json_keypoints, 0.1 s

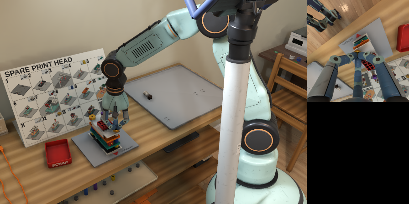R 363 268 124, 1 0 -100, 90 44 1, 4, tips 0 -11 146, 8 4 147, -8 5 146. Base. Camera -354 725 826, 61 -54 -57, -63 -77 6
{"arm": {"points": [362.0, 268.0, 243.9, 352.1, 263.0, 123.9, 373.2, 273.4, 124.0], "thumb": [0.0, -10.6, 146.4], "index": [8.5, 3.8, 146.5], "middle": [-8.1, 5.1, 146.4]}, "base": [0.0, 0.0, 0.000]}

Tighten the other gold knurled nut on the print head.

{"arm": {"points": [363.0, 267.2, 236.9, 351.0, 267.5, 117.0, 374.2, 266.8, 116.9], "thumb": [0.0, -11.1, 147.4], "index": [7.1, 3.2, 146.7], "middle": [-8.7, 4.5, 147.0]}, "base": [0.1, 0.0, 0.000]}
